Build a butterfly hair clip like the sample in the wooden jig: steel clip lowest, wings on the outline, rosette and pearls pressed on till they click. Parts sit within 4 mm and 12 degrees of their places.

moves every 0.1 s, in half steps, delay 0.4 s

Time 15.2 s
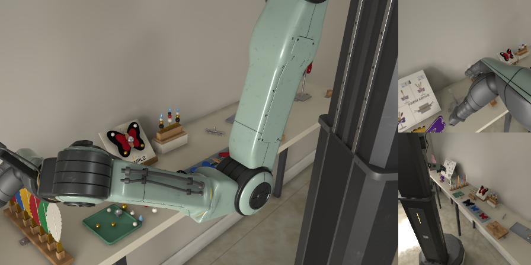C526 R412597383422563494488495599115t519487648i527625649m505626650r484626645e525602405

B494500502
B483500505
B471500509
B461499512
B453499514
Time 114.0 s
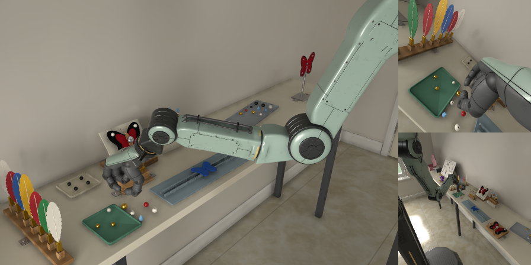C526 R451652462500600500414500551005t522539628i524574631m508552590r487548579e566598449

R494528492
R499518498
R501508502
hold
hold
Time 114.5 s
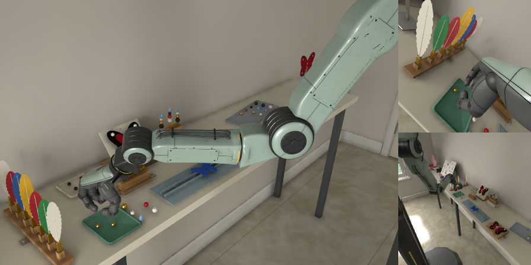C526 R440658449501600501413500550005t522539628i524574631m508552590r487548579e554592444

hold
R494512499498500501500
R492524499
R492530499
R493528497
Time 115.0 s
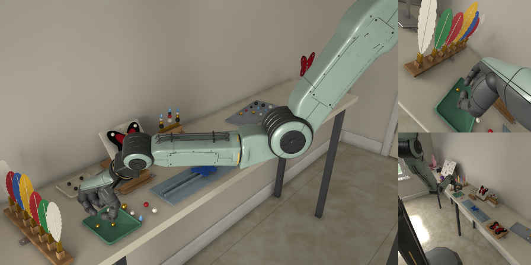C526 R440661449500600500413500550005t522539628i524574631m508552590r487548579e553592444

R496522498
R500516500
hold
hold
R500500500
